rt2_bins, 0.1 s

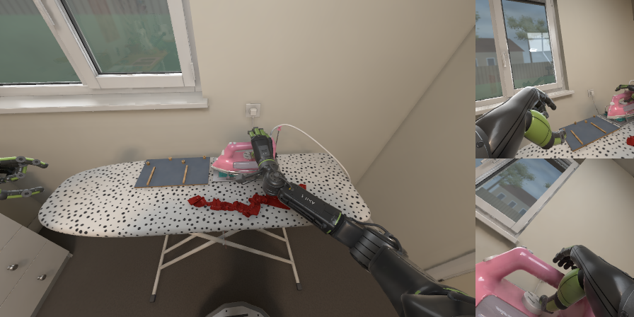R 655 -119 995, 85 8 -51, 51 4 86, 71, tips 17 4 123, 22 90 125, 4 89 125, -13 90 122, -28 91 109. L 438 467 1100, 43 -67 -61, -78 6 -62, 29, tips 15 -16 124, 15 -77 125, 6 -44 75, -10 -40 66, -21 -39 59. Base. Head -6 43. Camera 103 -6 1434, 73 -7 -68, -10 -100 0

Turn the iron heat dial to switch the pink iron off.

0 130 130 128 128 128 128 53 127 128 128 128 128 128 128 128 128 128 128 128 128 128 128 128 128 128 128 128 128 179 128 128 128 128 128 128 128 128 128 128 128 128 128 128 128 128 128 128 128 128
